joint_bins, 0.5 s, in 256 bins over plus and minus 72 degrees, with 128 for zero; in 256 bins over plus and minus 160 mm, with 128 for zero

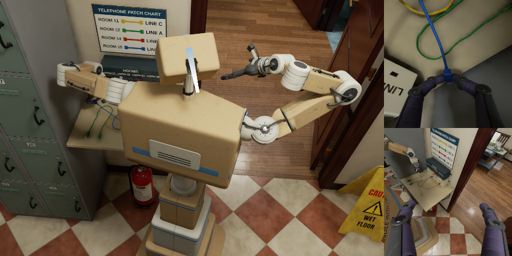R joints 127 49 -38 144 -78 33 -116, 248 -125 587, 48 64 -60, 84 -53 12, 126, tips 0 -74 146, 0 74 147. L joints 49 76 -78 83 -51 -27 63, 329 641 83, 19 35 -92, -89 46 0, 9, tips 0 14 145, 0 -12 144. Torso joints 710. Base. Camera -798 -248 1383, 64 18 -74, 32 -95 4

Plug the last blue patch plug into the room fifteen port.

128 128 128 128 128 128 128 255 128 128 128 128 128 128 139 129 137 163 99 118 138 0 128 126 126 128 131 125 128 128 128 128
